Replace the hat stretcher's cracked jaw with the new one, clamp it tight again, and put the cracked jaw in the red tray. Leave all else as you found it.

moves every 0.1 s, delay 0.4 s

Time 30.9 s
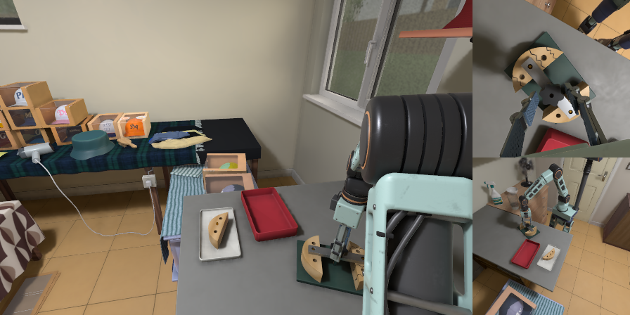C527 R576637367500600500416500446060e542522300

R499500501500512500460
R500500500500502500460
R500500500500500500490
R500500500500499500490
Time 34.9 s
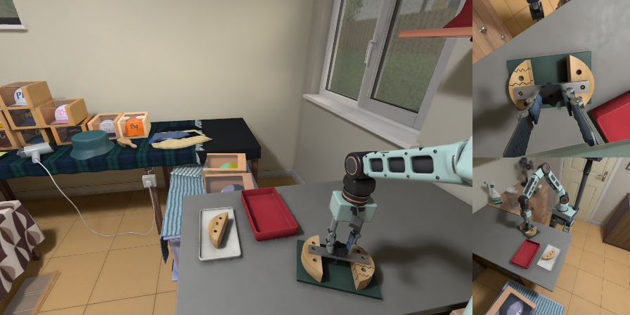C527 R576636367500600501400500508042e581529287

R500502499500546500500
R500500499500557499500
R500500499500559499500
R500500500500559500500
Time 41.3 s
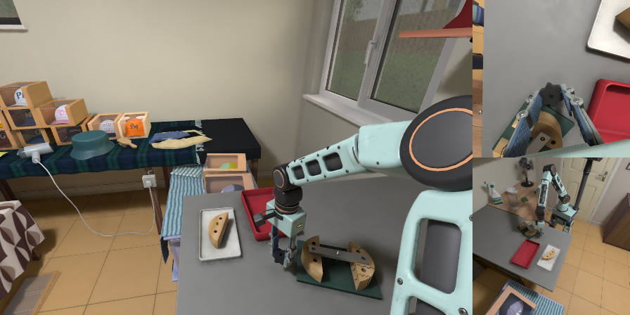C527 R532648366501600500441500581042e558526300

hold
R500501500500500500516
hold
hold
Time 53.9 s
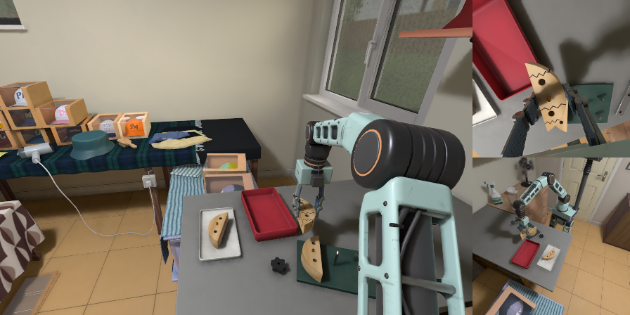C527 R550627404500600499600500506053e549539318

R480518520502496501500
R490509511502498501500
hold
R500499501501500500500
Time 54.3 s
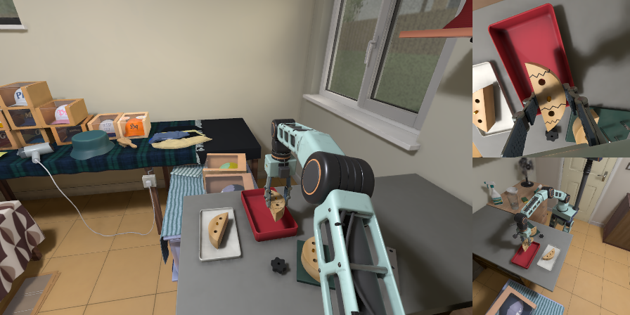C527 R532636421501600499598500519053e538562334

hold
hold
hold
hold
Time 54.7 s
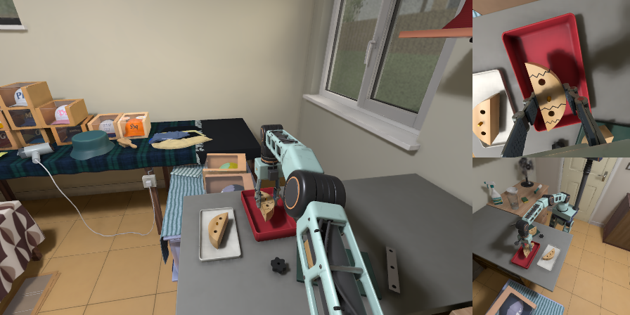C527 R529639424500600501598500520053e536565335

R500503506502500500500
R500508511504500500500
R500517509
R500524505
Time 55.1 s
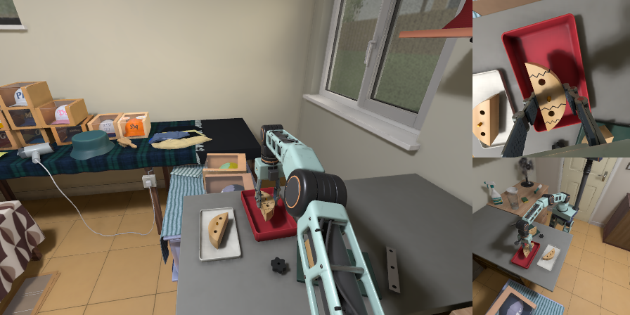C527 R529639424500600501598500520053e536565335

R500523502
R500518501
R500508500500500500500
hold
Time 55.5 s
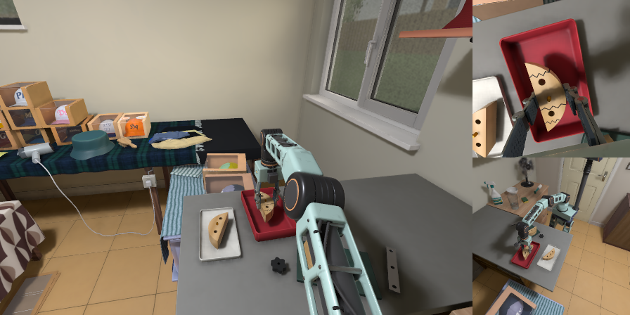C527 R529645427500600504598499520053e536569337

hold
R500502500500500500515
hold
R500502501501500500500
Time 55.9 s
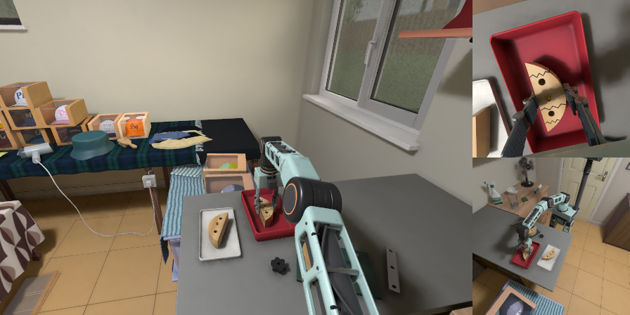C527 R529650427500600504598499520053e536571338

R500499501
hold
hold
R500496500
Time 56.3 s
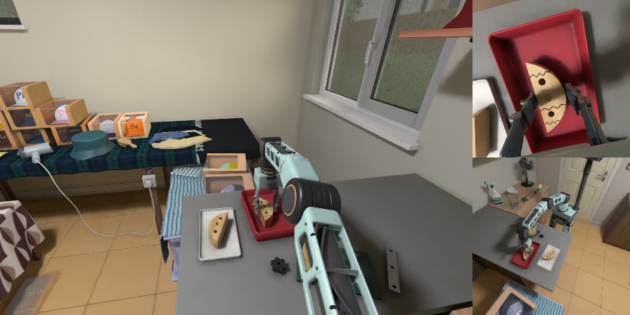C527 R529650427500600504598499520069e536571337

R500488500
R500479500501500500500
R500471500502499500500
R497473498501495500503
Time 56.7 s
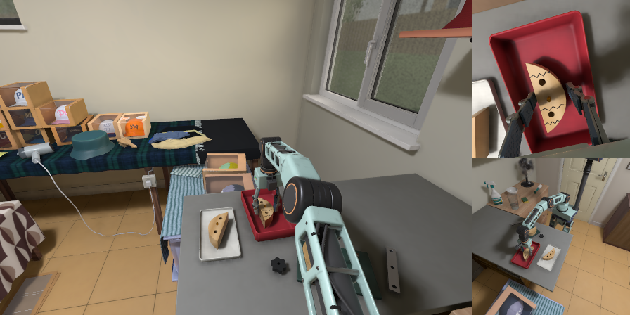C527 R529649427500600504598499520069e536570337

R492484496499487500500
R484495493497475499500
R477500489496464498500
R472500485496455498500
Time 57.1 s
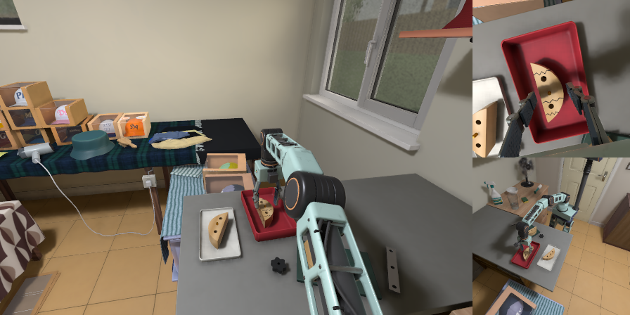C527 R528638427500600506597499526068e536565336

R469500485497451499500
R469500485499450500500e498486495
R468501485499449500500e500487493
R469499485499450500500
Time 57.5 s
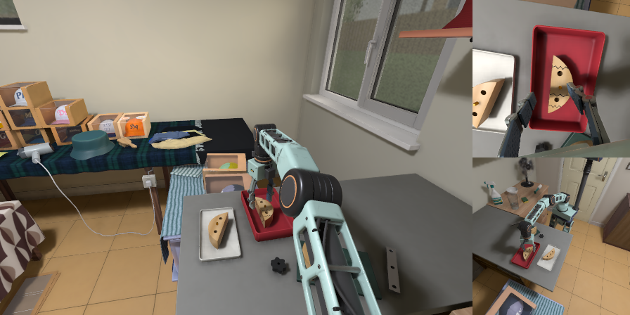C527 R518638422500600501568499574071e533564335

R469500485499449500500
R469500485500449500500
R469500484500450500500
R468500484499449500500
